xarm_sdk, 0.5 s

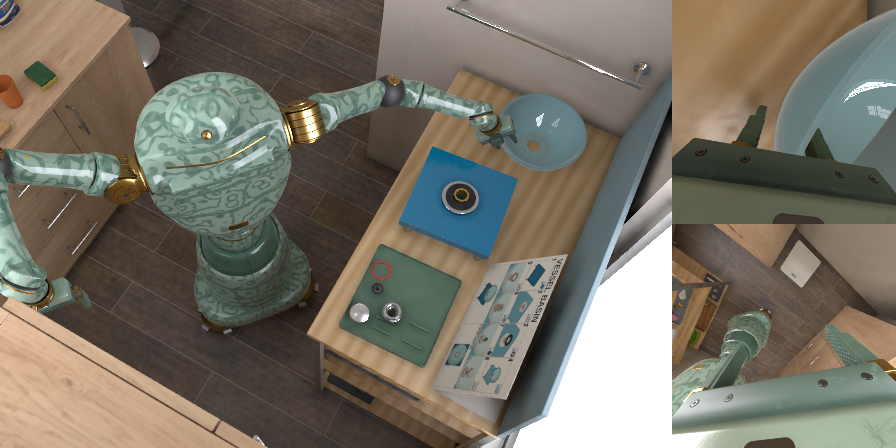R 345 -453 373, 0 0 -100, 0 -100 0, 110. L 149 894 41, 16 55 -82, 24 78 57, 48. Base. Camera 971 -50 1808, -38 17 -91, 36 93 2
right.set_servo_cartesian([344.9, -453.0, 373.4, 180.0, 0.0, 0.2])
right.set_gripper_position(850)
left.set_servo_cartesian([148.5, 893.8, 41.0, 145.0, -0.7, 163.3])
left.set_gripper_position(367)
base.move(0.0, 0.0, 0.0)

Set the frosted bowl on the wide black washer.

right.set_servo_cartesian([344.4, -453.4, 373.4, 180.0, 0.0, 0.2])
left.set_servo_cartesian([148.0, 893.5, 41.6, 144.9, -0.7, 163.3])
left.set_gripper_position(0)
